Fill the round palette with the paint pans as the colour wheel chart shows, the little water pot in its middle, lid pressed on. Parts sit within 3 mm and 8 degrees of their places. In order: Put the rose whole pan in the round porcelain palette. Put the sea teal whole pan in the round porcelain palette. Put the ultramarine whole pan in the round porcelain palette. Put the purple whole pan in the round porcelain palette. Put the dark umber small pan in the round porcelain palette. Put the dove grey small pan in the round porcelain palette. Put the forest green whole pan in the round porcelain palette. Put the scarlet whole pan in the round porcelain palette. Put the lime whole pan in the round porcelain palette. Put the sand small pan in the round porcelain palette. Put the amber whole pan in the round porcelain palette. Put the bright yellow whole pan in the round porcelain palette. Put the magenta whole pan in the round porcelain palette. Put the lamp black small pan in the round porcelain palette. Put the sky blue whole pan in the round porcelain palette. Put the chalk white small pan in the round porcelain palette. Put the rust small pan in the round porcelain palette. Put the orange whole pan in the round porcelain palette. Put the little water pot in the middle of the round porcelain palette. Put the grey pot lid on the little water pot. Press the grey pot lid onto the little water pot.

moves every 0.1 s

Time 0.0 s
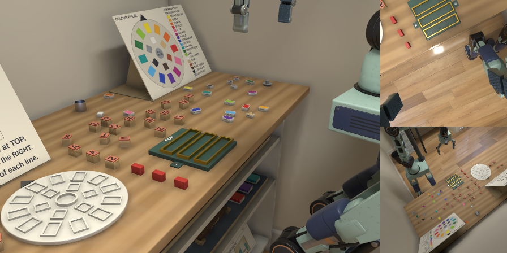C524 R533531430500600501567499574138e607453475

hold
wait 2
Re498500504
hold
hold
Re498500503
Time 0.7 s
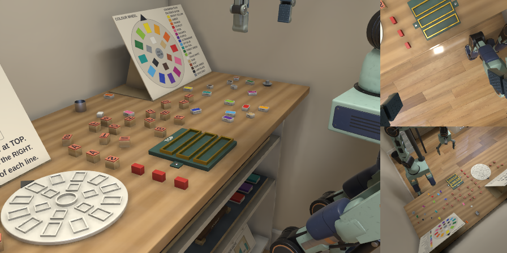C524 R533531430500600501567499574138e607453476

hold
hold
hold
hold
hold
B500501500
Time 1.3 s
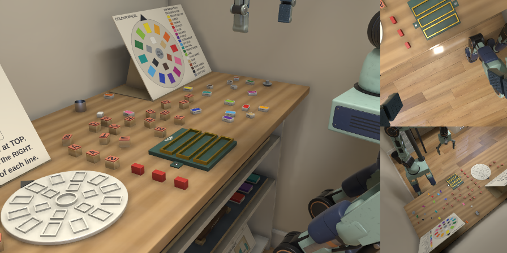C524 R533531430500600501567499574138e606453477

B500504500
B501509500
B501514500
B501520500
B501524501
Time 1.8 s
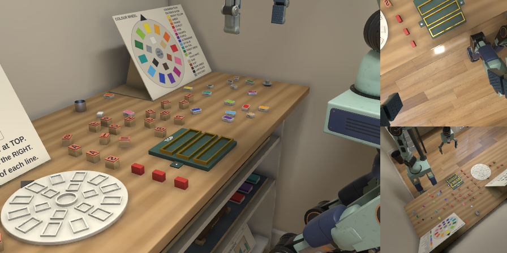C524 R528531425500600501567499574138e602453473

B502528501
B502531500
B502533500
B502535500
B502536501
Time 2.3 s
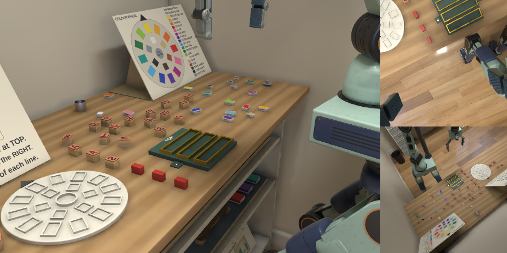C524 R516531412500600501567499574138e590453461

B502536501
B502534500
B503533500
B502531501
B502527501
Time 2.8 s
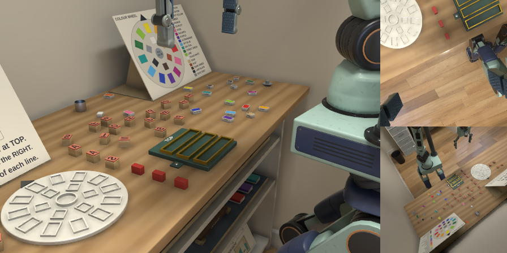C524 R502531399501600501567499575138e576453447

B501523500
B501519500
B501515500
B501509500
B500504500
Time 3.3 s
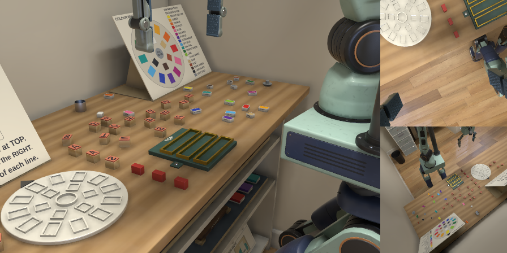C524 R496531393501600501567499575138e569453441

hold
hold
hold
R496506512500500500460
R491513525500500500460
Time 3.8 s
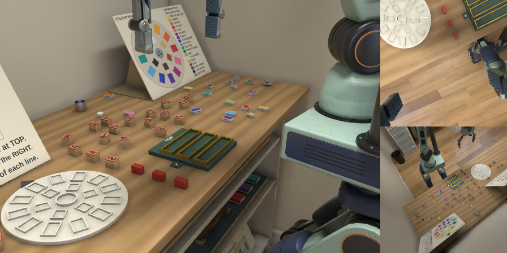C524 R496532395500600501567499575138e570453441

R487518537500499500460
R485520543500499500460
R485521544500499500460
R484522545500500501460
R484523546501500501460
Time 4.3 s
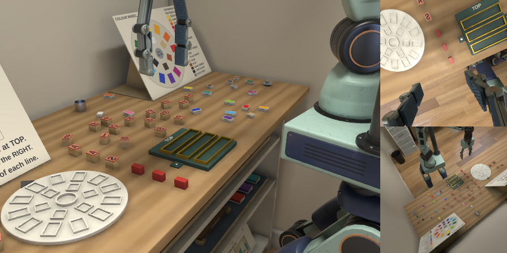C524 R487545420500600500566500575069e569453444

R485522545501499500460
R485522545501499500472
R484522545
R484522544
R484522545500499501500
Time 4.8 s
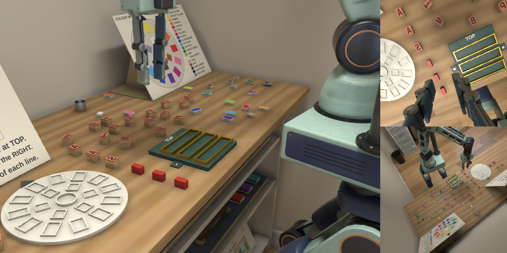C524 R479557444501600500565499576033e561455449

R485522545
R485522545
R485523544
R485523545501499500500
R484522544
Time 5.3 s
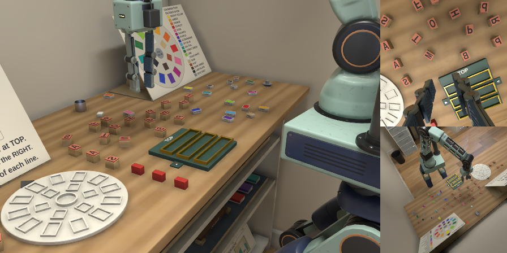C524 R471568467501600500564499577033e549460458

R484522545
R485523545500499501500
R485523544
R485522544
R485522544
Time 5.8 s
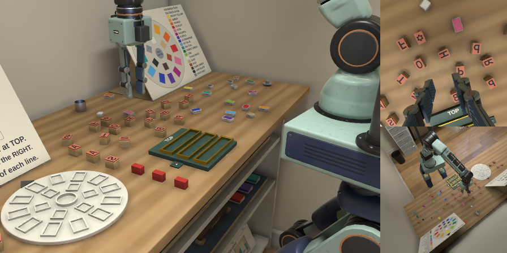C524 R462582494501600499562500578033e537470471

R485523544501499501500
R485524544
R485524543
R486522540
R489521531
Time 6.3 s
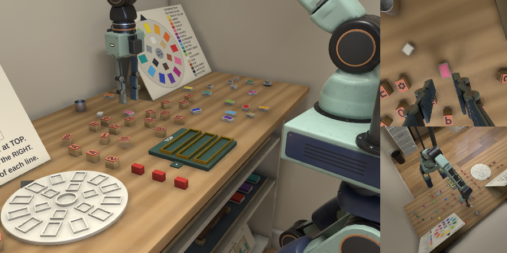C524 R454595517501600499562500579033e527486484

R494518519
R497510508501499501500
hold
hold
hold
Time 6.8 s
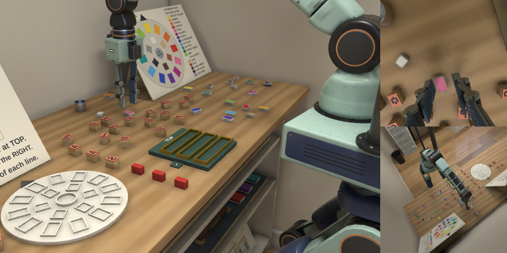C524 R453598520500600500561500579033e525490487

R500503497500499500500
R501506494500498500500
R501507493500497500500
R500506494500497500500
R500510496
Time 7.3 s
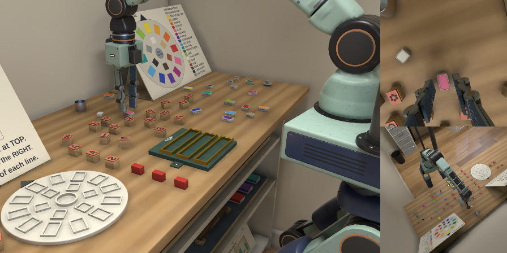C524 R453602517500600500558500582033e524490486

R500513498
R500508500
hold
hold
hold
R500500500500500500479
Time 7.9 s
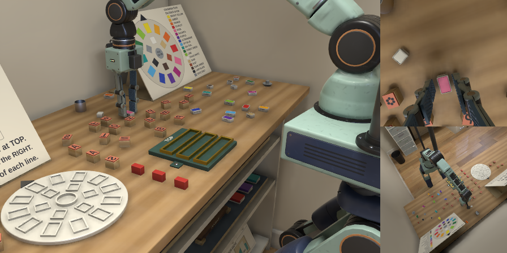C524 R453604517500600500558500582033e523492487

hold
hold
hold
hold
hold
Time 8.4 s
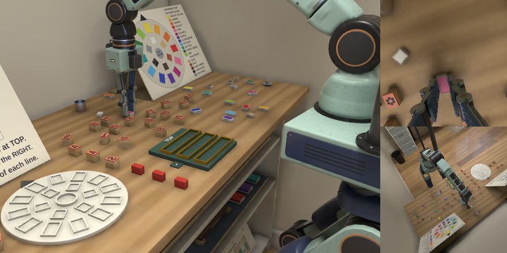C524 R453604517500600500558500582018e523492487

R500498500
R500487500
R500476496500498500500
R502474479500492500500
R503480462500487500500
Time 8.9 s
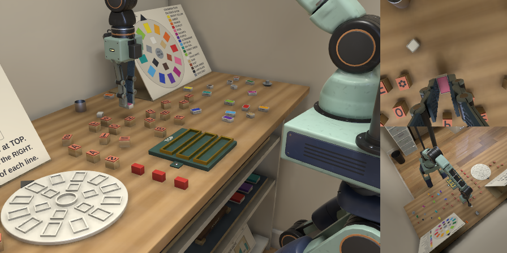C524 R454595511500600500551500586019e526486484

R503488452500485499500
R502494449500484499500
R503498448500484499500
R503499448499484500500
R503500448499484500500
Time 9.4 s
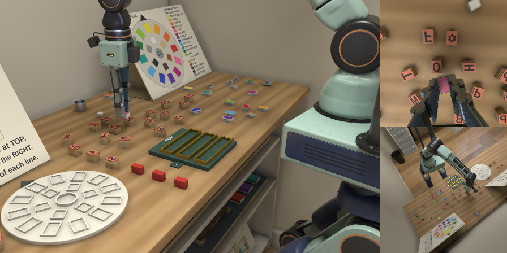C524 R455593483500600500523500597018e529477473

R503500449500484500500
R503500449500484499500
R503500449499485499500
R503500448499485500500
R503500448500484500500
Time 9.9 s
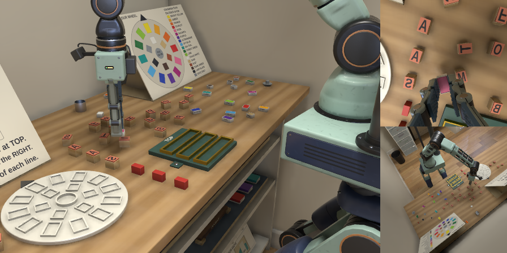C524 R457593455500600500493500600018e529474463

R503500448500484500500
R503500448499484500500
R503500449499484500500
R503501449500484500500e493504486
R503503450500485500500
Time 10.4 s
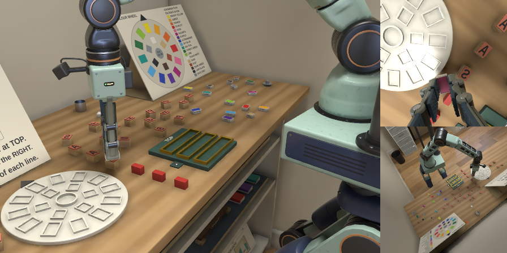C524 R458593426500600501463499593018e527474454

R503506454500486500500
R501511468499490500500
R501514482499494500500
R501510494
R500504498500499500500
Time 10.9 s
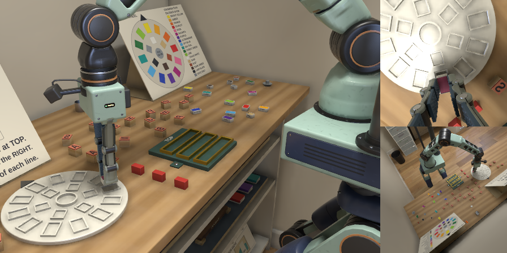C524 R459598414500600500451500587018e522478449

hold
R500500500
hold
R501501500
R501504500
R501506500
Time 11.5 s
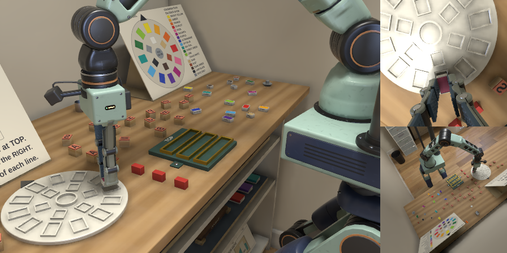C524 R459600414500600500451500587018e522478449

R500506500
R500507500
R500507500
R500504500
hold
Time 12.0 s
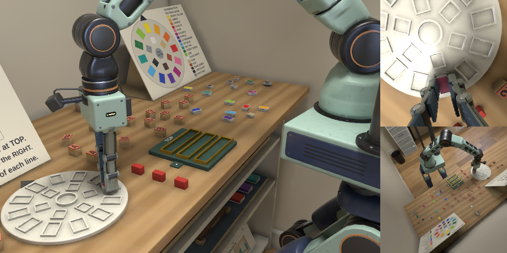C524 R459602414500600500451500587018e520480448

hold
R500501501500500500515
R500501501500500500507
hold
hold
R501493502
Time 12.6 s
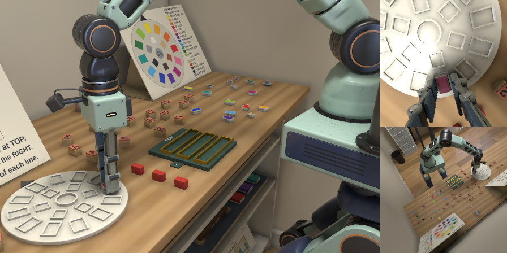C524 R459603414500600500451500587025e520480448

R502481506500502500500
R506475518500504500508
R513481535500506500500
R517489548500507500500
R518495551500508500500
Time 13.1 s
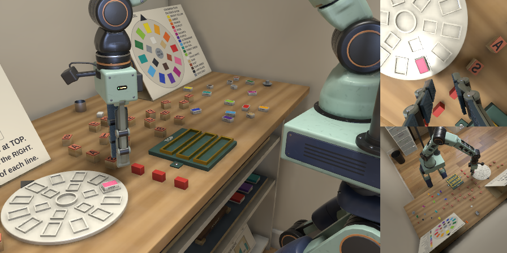C524 R464593428500600500458500591033e530471455

R518498550500508499500
R518499551500508499500
R518500552501507499500
R519500552501508499500
R518500551500508500500
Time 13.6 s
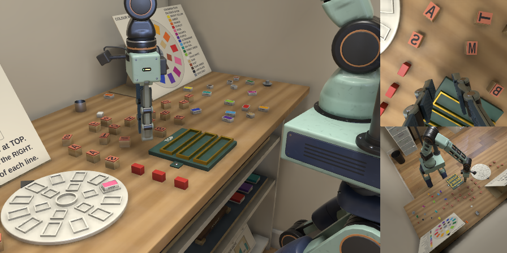C524 R475593456500600500472500596033e541466464

R518500551500508500500
R518500551501507500500
R518500551501507499500
R519500550500508499500
R519500552500508500500
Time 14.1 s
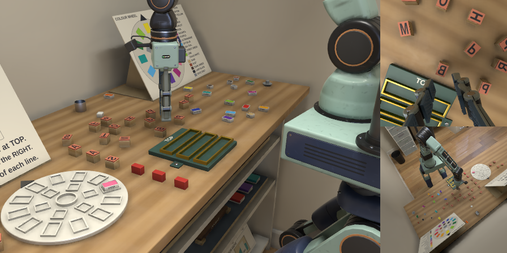C524 R485593484500600500486500599033e549464472

R518500552501508500500
R518500551501508500500
R519501551500508500500
R519500551500508500500
R518500551501508499500
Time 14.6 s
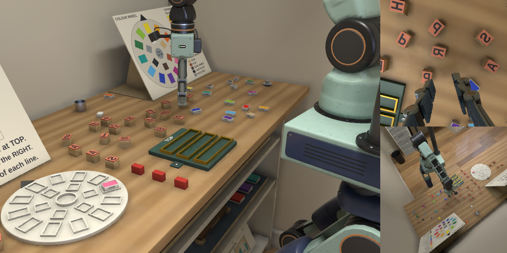C524 R495593513500600499502501600033e554466482

R518500551501507500500
R518501551501507500500
R519500552501508500500
R518500551501508500500
R518500551500508500500
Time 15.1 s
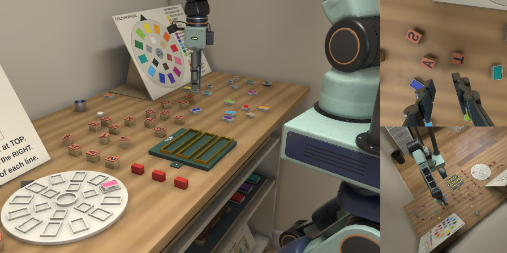C524 R505593541500600500516500599033e557471493

R518502550500508500500
R519505550501508500500
R515509540501506500500
R510515527501504500500
R504514513501502500500
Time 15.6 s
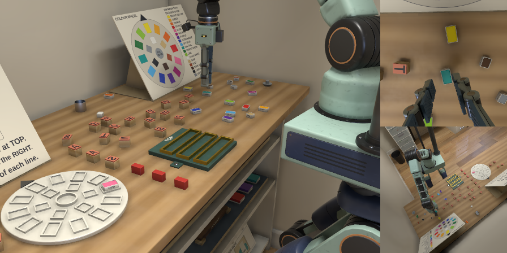C524 R513596563500600499528501596033e558480505

R501507505501501500500
hold
hold
R500500499
R500503499500501500500
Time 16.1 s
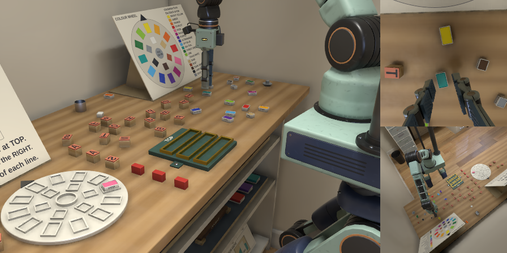C524 R514599565500600500529500596033e558481506

R499508498500503500500
R498512498500504500500
R499514499
R500511500
R500506500
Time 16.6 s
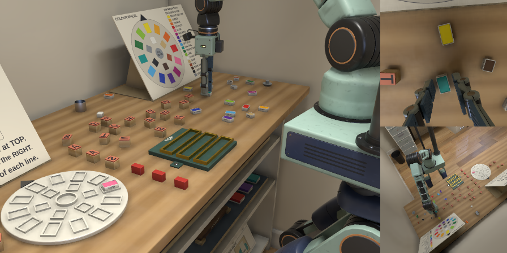C524 R513605564500600500533500594033e556483508

hold
hold
R499499500500500500479
hold
R500500500
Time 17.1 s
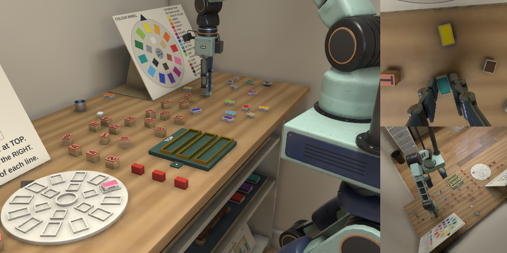C524 R513605564500600500533500594019e556483508

hold
hold
hold
R500498499
R499485498500499500500e506493496
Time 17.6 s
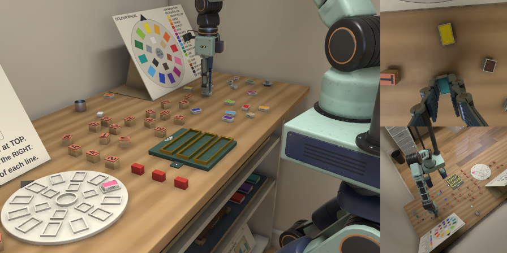C524 R513604564500600500533500594018e556483507

R497473493500498500500
R490473478500494500500
R481481461500491500500
R477489452500489499500
R477495450499489499500
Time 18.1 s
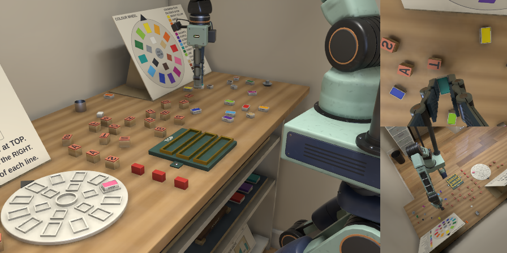C524 R506593549500600501521499598018e557474497

R477499451499489500500
R476500450499489500500
R477500449499490500500
R477500450500490500500
R477500450500489500500
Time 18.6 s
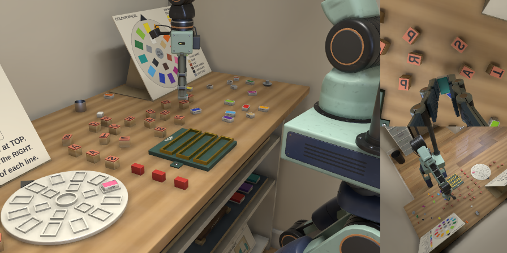C524 R494593522500600501501499600018e553468486

R476500449499489500500
R476500450499489500500
R477500450499489500500
R477500450499489500500
R476500449499489500500
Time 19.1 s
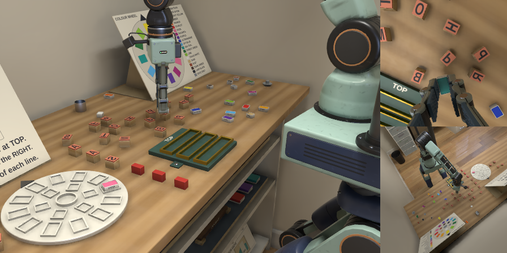C524 R479593491501600500477500597018e546467477

R477500450500489500500
R477500449500489501500
R476500449499490501500
R476500450499490500500
R477500450500489500500
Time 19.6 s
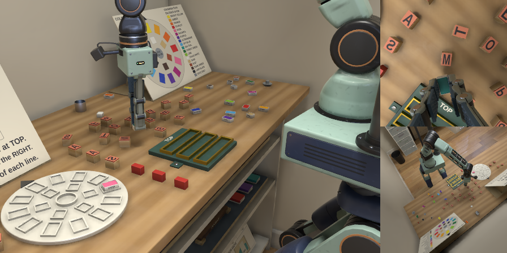C524 R468593466501600500460500592018e537470469

R477500449500489501500
R477500449499489501500
R476500449499489500500
R477500450500489500500
R477500450500489501500
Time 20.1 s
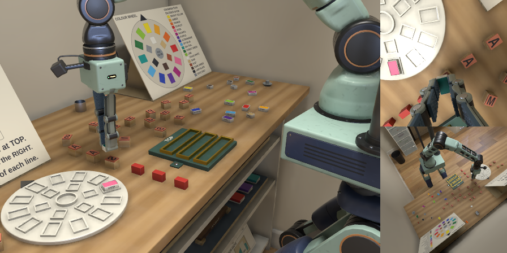C524 R454593436501600500440500580018e525476460

R477500450500489501500
R477500450500489501500e478521481
R476500450499489501500e478523479
R477500450499490501500e478524475
R478501450500490501500
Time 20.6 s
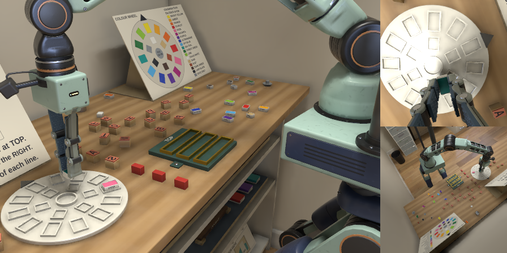C524 R441593408501600500425500566018e513488448

R477502450500489501500
R477505451500489501500
R479509455499490501500
R485516468499492501500
R491520481500495501500
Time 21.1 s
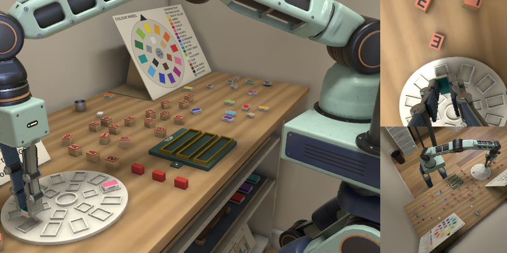C524 R431597386501600500415501552018e504507430

R496513493
R499504498
hold
hold
R499500500
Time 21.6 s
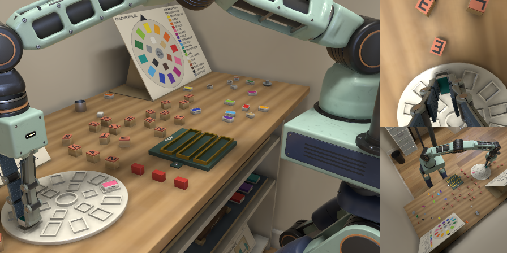C524 R430600385500600500414500551018e503510428

R499502499
R499505499
R500506500500499500500
R500504500
R500502500
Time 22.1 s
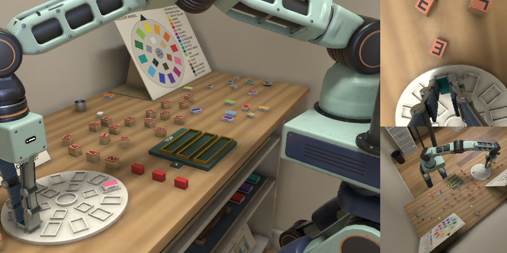C524 R429602384500600500413500550018e503511428

hold
hold
R500501500500500499515
R500501500500500499507
hold
hold
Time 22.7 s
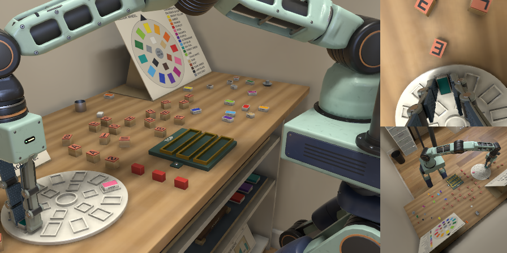C524 R429603384501600500413501550025e502512428

R501493503500501500500
R503480507
R509474517500502501508
R518480532500504500500
R524488545500506500500
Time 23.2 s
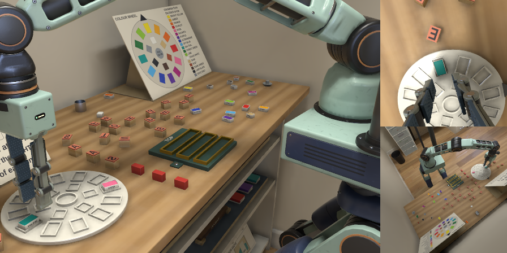C524 R434594392500600500415500553033e507500435

R525494549500506500500
R526498547500505499500
R526500548500505499500
R525500548500505499500
R525499548500506499500e520480528
